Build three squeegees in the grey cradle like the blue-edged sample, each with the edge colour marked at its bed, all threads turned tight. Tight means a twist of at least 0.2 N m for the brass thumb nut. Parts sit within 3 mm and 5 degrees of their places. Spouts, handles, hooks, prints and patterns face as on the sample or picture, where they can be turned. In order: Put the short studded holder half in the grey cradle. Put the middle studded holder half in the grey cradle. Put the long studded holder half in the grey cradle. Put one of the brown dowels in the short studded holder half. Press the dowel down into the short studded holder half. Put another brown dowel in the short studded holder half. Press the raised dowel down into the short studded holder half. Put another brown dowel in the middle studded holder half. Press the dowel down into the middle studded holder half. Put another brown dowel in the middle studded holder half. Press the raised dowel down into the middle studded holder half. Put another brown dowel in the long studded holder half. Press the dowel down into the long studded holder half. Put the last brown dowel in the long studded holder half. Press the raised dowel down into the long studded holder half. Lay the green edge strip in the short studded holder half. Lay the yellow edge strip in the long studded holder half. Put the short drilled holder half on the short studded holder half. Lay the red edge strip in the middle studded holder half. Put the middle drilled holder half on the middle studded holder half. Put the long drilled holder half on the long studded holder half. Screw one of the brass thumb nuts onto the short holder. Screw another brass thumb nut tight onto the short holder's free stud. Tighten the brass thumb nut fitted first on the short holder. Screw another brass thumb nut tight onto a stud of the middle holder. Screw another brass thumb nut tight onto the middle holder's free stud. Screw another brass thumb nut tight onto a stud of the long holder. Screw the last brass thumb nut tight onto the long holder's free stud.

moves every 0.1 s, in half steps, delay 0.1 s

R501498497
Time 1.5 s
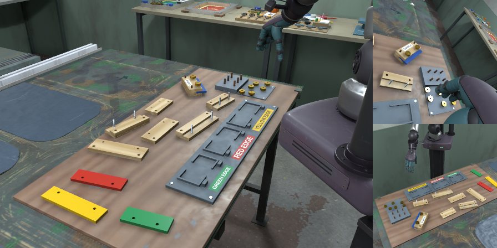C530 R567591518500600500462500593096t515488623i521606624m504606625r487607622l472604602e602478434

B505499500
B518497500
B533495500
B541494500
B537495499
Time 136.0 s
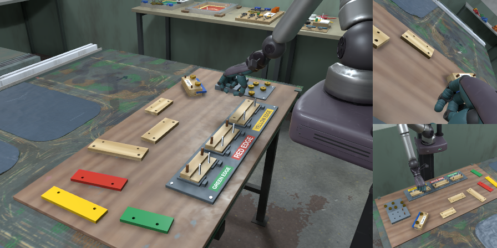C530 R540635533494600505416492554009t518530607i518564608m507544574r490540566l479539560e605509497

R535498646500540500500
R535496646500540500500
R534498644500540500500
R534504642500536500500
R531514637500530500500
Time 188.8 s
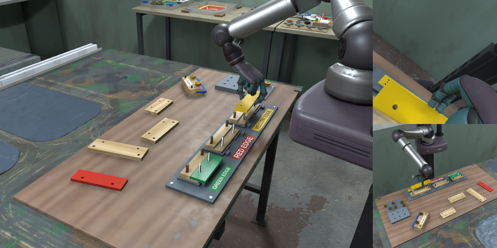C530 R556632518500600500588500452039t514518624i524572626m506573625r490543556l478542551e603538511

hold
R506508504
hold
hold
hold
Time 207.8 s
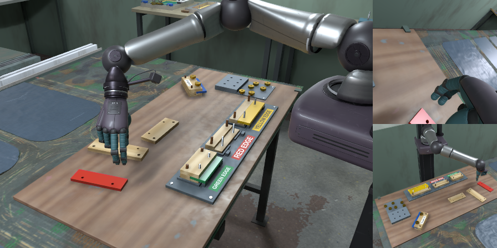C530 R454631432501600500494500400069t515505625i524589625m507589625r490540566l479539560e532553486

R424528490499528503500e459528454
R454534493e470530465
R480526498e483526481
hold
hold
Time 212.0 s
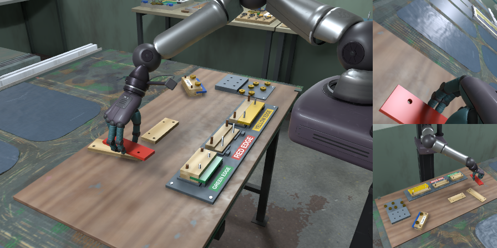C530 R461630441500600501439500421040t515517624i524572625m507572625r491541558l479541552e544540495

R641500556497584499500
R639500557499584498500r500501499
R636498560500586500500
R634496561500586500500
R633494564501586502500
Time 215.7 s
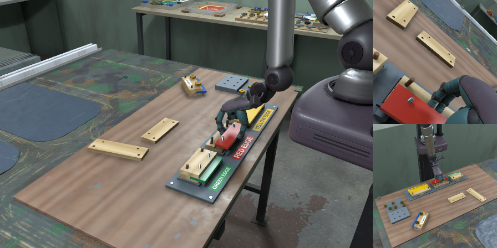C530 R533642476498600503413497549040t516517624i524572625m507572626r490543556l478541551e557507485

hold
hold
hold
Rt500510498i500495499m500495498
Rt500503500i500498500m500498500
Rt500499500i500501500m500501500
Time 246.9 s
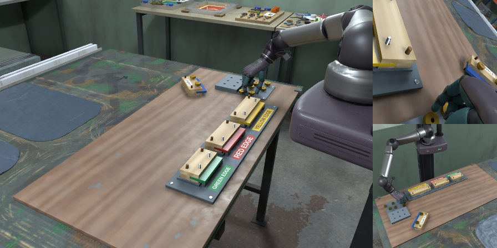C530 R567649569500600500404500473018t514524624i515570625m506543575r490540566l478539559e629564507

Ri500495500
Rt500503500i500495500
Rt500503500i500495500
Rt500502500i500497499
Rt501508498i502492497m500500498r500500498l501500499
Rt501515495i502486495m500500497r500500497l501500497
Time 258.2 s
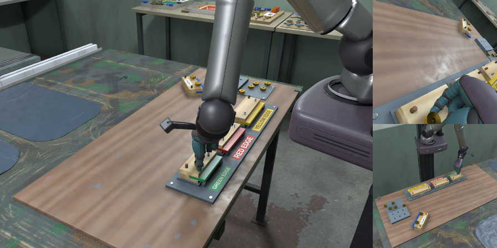C530 R506639432499600502503498600009t516530624i515563625m507545562r490543556l478542551e525507432

R505500496497640499500
R505500496498640501500
R503500497498640501500
R503500497498640501500e508542607
R501498497498640501500e525556648
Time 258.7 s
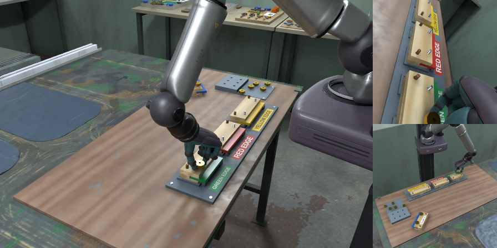C530 R507640431500600502584499554009t516530624i515563625m507545562r490543556l478542551e521514443

R502500499498640501500e547568680
R502498499498640501500e569580690
R503498501499638503500e591586685
R502498499501632502500e605586668
R500498500500596500500
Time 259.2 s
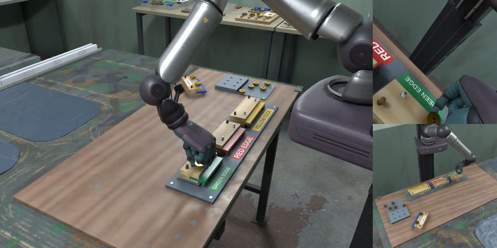C530 R507640431500600501592500462009t516530624i515563625m507545562r490543556l478542551e530527476

R500496500498556501500e553538564
R500498500
hold
hold
Rt501518495
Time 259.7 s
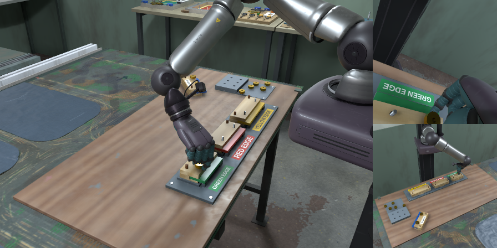C530 R507640431501600501568500427009t516530624i515563625m507545562r490543556l478542551e541535491

Rt500509498i501491498
R502498499501498502500t500499500i500499500
R502498499499494503500t500498500i500502500
R502496499499488503500t500496500i500504500
R503492501500462500500t500496500i500504500
R503484501500422500500
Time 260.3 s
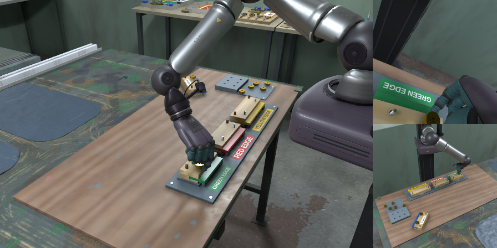C530 R507640431499600500570500429013t516527624i515566625m507545562r490543556l478542551e541535491

R502480499502384499500t500498500i500503500m500499505r500500503l500499503
R502480499502362499500t499499500m500499506r500499504
R502486499502352499500m499501507r500497505l501498506
R502490499502350499500m499500506r500498506l500499503
R502494499502350499500m500500505
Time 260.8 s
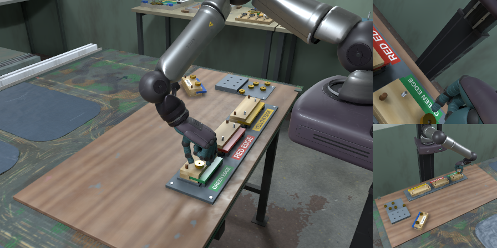C530 R507637431499600500600501493018t515524624i515570626m507544568r490541560l478540554e530534480

R502496499502350499500m500499504r500501503l500500502
R502496499502350499500m500500502r500500502
R502496499502350499500
R502498499503350501500m500500501l501500502e497462467
R502498499503350501500
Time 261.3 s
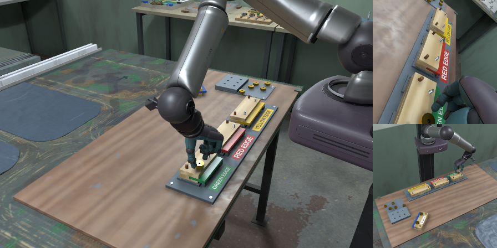C530 R507636431500600499557501582018t515524624i515571626m506543574r490540565l478539558e524529467

R502498499503350501500
R504496498502350499500
R504498498502350499500e541448520
R504498498502350499500
R506498498500350500500
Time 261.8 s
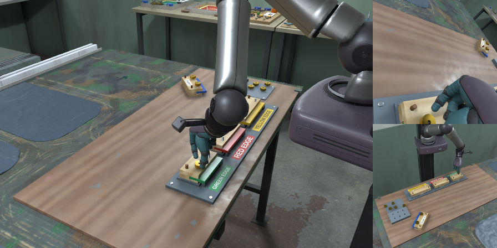C530 R506636431500600500458500591018t515524624i515571626m506543574r490540566l479539559e527519465

R506496498501350502500e582450561
R506496498498350501500
R506498498500350500500
R506498500500350500500e606484583
R507498501501350502500
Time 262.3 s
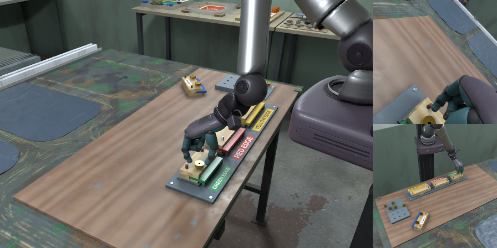C530 R506636430500600500400500510018t515524624i515571626m506543574r490540566l479539559e543510476

R507498506501350502500
R506500510501350502500
R505500513502350499500
R502500514502350499500e524604572
R498500512500352500500e484602544
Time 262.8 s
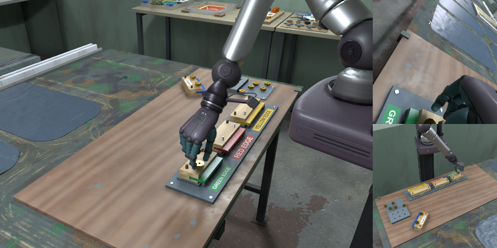C530 R507636429500600500442500419018t515524624i515571626m506543574r490540566l479539559e559516494

R497504508500352500500
R497508503499352498500
R498516501499352498500
R498516501498376496500
R498512501498420496500
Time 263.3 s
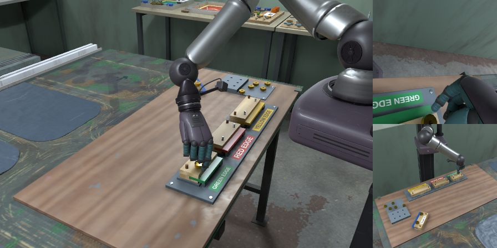C530 R507638431498600501540502409018t515524624i515571626m506543574r490540566l479539559e550533497

hold
hold
R502498499500496500500
hold
hold
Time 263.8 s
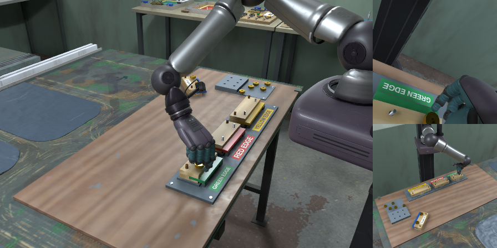C530 R507639431500600500569500428018t515524624i515571626m506543574r490540566l479539559e542538493

hold
hold
Rt500504500i500494500
hold
Ri500494500
Rt500503500i500494500
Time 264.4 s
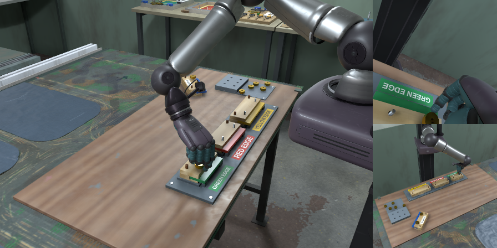C530 R507639431500600500570500428014t515526624i515567626m506543574r490540566l479539559e542538493

Rt500499500i501494500
Rt499500500i500498499
Rt500507498i501492497m500500499r500500499l500500499
Rt501515496i502486495m500500497r500500497l500500497
Rt502520495i503482494
Rt502518495m500500497r500500497
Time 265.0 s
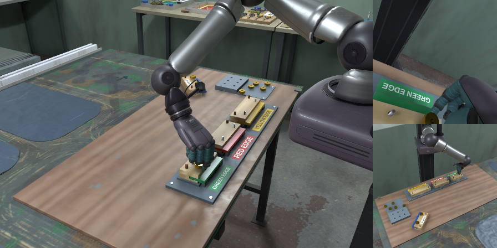C530 R507639431500600500570500428010t515528624i515562625m506544573r490540565l479539558e542538493

R503498501500524500500m500500497r500500497l501501498
R503500501500564500500m500500497l501501498
R503500501501602502500m500500497r500500497l501501498
R503498501501626502500t502518495m500500497r500500497l500500498
R503498501498636501500
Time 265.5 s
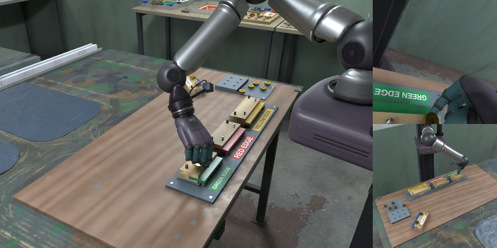C530 R507639431500600500549501413009t514528624i516562625m506544569r490540560l479540555e547536496

R503498501498640501500t504518495m500500497r500501498l500500498
R503500503498640501500
R503500501498640501500m500500497l500501498
R503500501498640501500m500501498r499501499
R503498501498638501500
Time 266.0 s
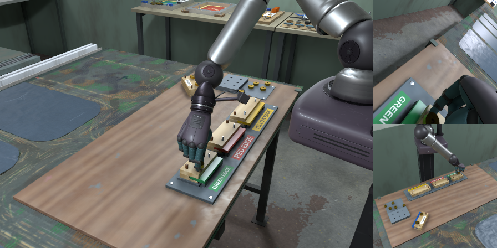C530 R507639431500600501458501409009t514528624i516562625m507544565r491541557l479541552e559523498

R503498501499636503500e430442416
R503498503501636502500t505518495m500500499r500501499e418468417
R503500503503636501500
R506500504504638498500e401514424
R506500504504638498500
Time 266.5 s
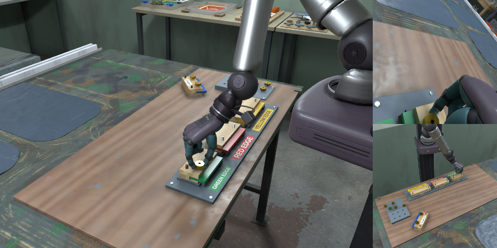C530 R506639431500600498402499481010t513528624i516561625m507545563r490542556l478541551e547512483

R507500501504640498500
R507500501502640499500t506519494i502484494r500501500e416550433
R506500500502640499500
R506500498502638499500e440558460
R505500496502638499500
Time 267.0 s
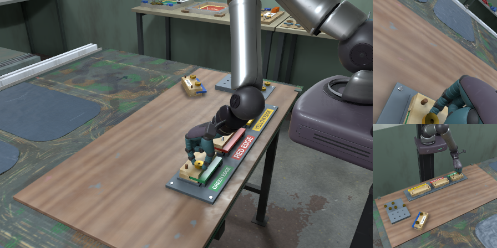C530 R506639432499600499428500569010t516528624i515561625m507545562r490543556l478541551e530519470

R505500496501640497500
R505500496499640498500
R504500494499640498500e482554508
R502500495500640500500
R501500497500640500500
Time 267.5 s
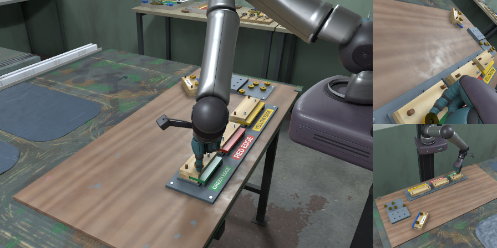C530 R507640432499600500515500599010t516528624i515561625m507545562r490543556l478541551e523530467

R501500497498640501500
R501500497497640499500
R499500498497640499500
R500500500498642501500e541530567
R500500500498642501500t503519494
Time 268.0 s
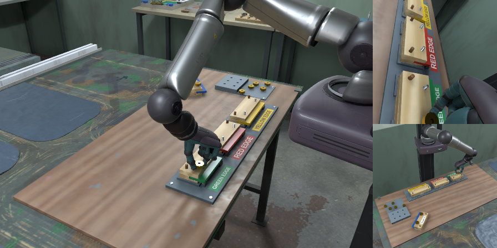C530 R507640431499600500590500545010t516528624i515561625m507545562r490543556l478541551e525537474

R500500500498642501500
R500500500498640501500
R500500500498640501500
R500500500498640501500
R500500500498618501500
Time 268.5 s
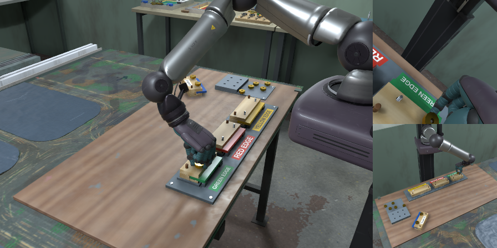C530 R507640431499600501588501452010t516528624i515561625m507545562r490543556l478541551e537540489

R501500502498578501500
hold
hold
hold
hold
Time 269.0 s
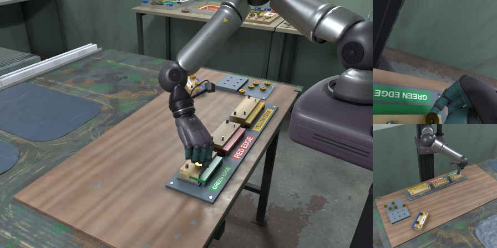C530 R507640431500600501552500415010t515528624i515562625m507545562r490543556l478541551e547538497

Rt502514496i502487496
R500500500500496500500t501505499i501496499
R500498500500490500500t500499500i500501500
R500496500500480500500t501497500i500503500
R502488499501442502500t501495500i500504500
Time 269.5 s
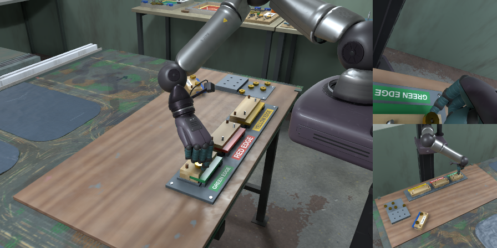C530 R507640431500600500554500416012t515527624i515564626m507545562r490543556l478541551e547538496

R502482499501402502500t500494500i500507499m500499505r500499502l500500503
R502480499500370500500t500497500m500499506r500498506l500499503
R502484499500354500500i500503500m500501507r500499504l501498506
R502488499502350499500t500501500m500500506l500499503
R502492499502348499500m500500505r500500502l500500503
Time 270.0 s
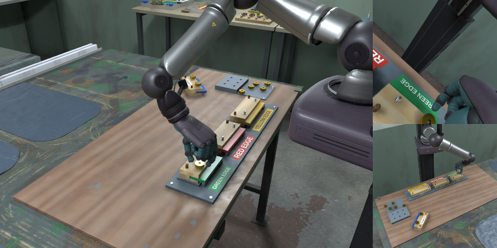C530 R507637431499600500596501473020t516522624i515571625m507544569r490541561l479540556e536538488

R500494500502348499500l500500502
R500496500502346499500r500500502
R500496500502346499500m500500501r500500502l500500502
R502498499502348499500r500500502e477472451
R502498499502348499500
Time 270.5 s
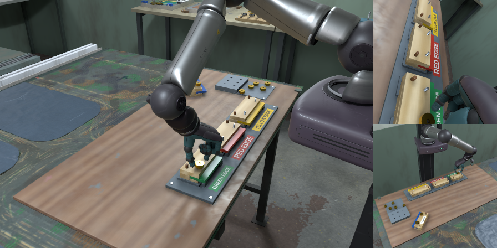C530 R507636431499600499571501570019t516523624i515571625m507544573r490541564l478540559e525534473

R502498499503348501500r500499501l501499501
R501498497503348501500r500499501
R503498497503348501500e524448501
R503498497502348499500r500500501
R504496498502350499500
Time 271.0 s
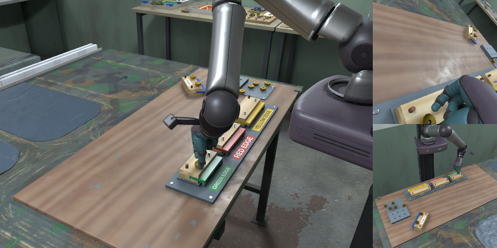C530 R506636431500600500474500597019t516523624i515571625m507544574r490540565l479539560e525526468

R504496498500350500500e571442544
R506496498500348500500
R506498500500348500500
R508498499501348502500e607454570
R506498500501348502500e609470574
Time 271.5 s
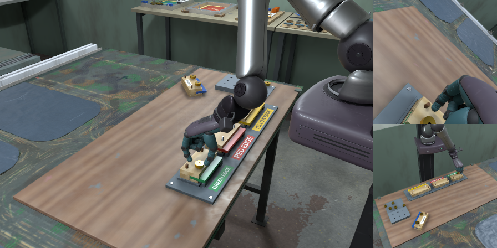C530 R506636431500600500403500526019t516523624i515571625m507544574r490541566l479539560e539514476

R507498501500348500500
R507498506500348500500
R508500510500348500500
R506500510500348500500e555572579
R504500514500348500500
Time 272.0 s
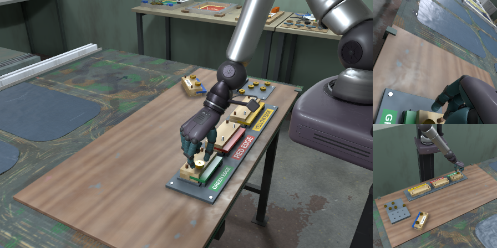C530 R507636429500600500430500429019t516523624i515571625m507544574r490541566l479539560e557512490

R500502511500350500500
R499506507500350500500
R498512505499350498500
R497518503499356498500
R499514503499396498500
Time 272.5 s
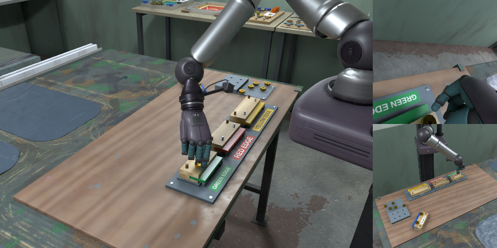C530 R507638431499600501527501404019t516523624i515571625m507544574r490541566l479539560e554529497

R498508501499440498500
R500502500
hold
hold
hold
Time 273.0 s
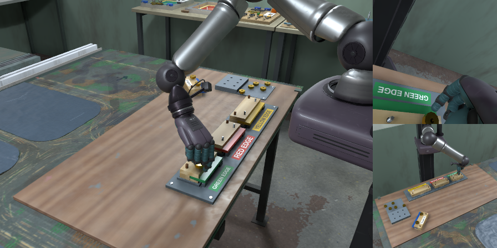C530 R507639431499600500559500420019t516523624i515571625m507544574r490541566l479539560e544535493

Rt500504500i500495500
hold
Ri500495500
Rt499503500i500495500
Rt499503500i500495500
Rt499498500i500495500
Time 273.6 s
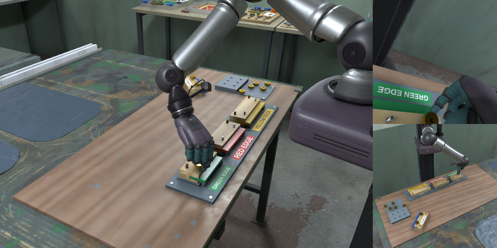C530 R507639431500600500559500419013t516527624i515565626m507544574r490541566l479539560e544535493

Rt500503500i500496499
Rt501511497i502489496m500500498r500500498l500500498
Rt502518495i503484494m500500497r500500497
Rt502518495i503483494l501500497
R503498501500524500500t501518495i503482494m500500497r500500497
R503498501500566500500m500500497r500500497l501501497
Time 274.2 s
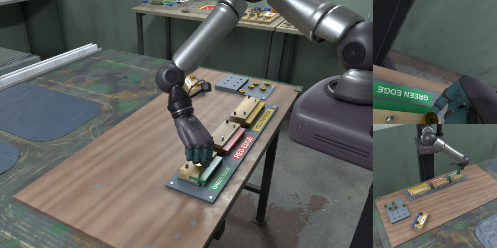C530 R507639431500600500559500419009t516529624i516562625m507544571r490540563l479539557e544535493

R503498501500604500500m500500497
R503498501500628500500m500500497r500500497l500500498
R502498499498638501500t504518495m500500497l500500498
R502498499498642501500m500500497r500500497l500500498
R502498499499642503500
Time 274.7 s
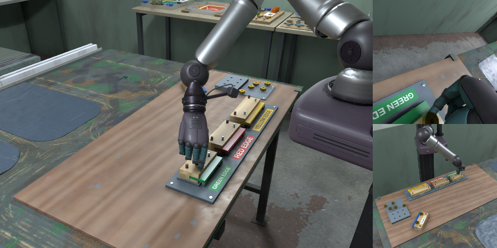C530 R507639431500600500490500401009t513528624i517562625m507544566r491540559l479539554e555529498

R502498499498642501500t505519494m500500497r499501498l500501498
R502498499499642503500e464432439
R503498501501642502500
R503498503501640502500t506519494i502484494m500501499r500501499l500501499e424474432
R503500503502640499500
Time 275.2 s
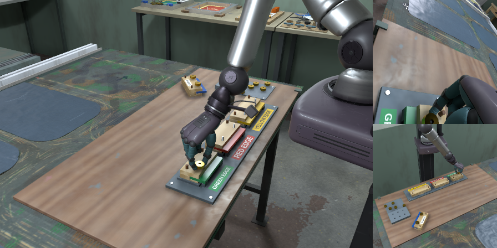C530 R506639431500600499412499453010t513528624i517561625m507544563r490541557l479541552e555515490

R505500502502640499500e405526440
R505500502502640499500r500502499
R505500502504640498500
R506500500504640498500e408560441
R506500498502642499500
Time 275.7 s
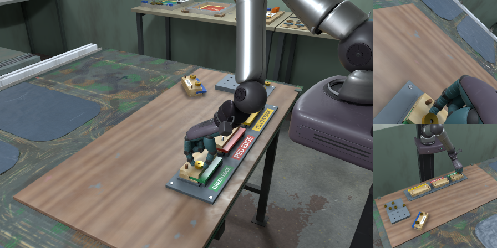C530 R506639432499600499411500546010t515528624i517561625m507545562r490543556l478541551e537518478

R507500495502642499500
R505500496502642499500e446564470
R504500494501642497500
R502498495499642498500
R502498495499642498500
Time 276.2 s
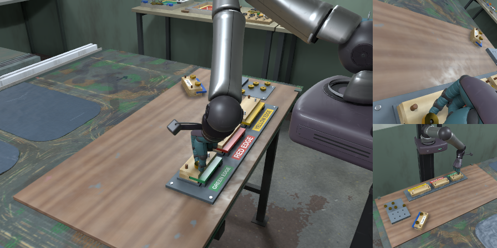C530 R507640432499600500488500599010t515528624i516561625m507545562r490543556l478541551e525531471

R502500495500642500500e494550516
R500500496500642500500t506520494
R501500497498642501500
R499500498498644501500
R499500498498644501500e536536559
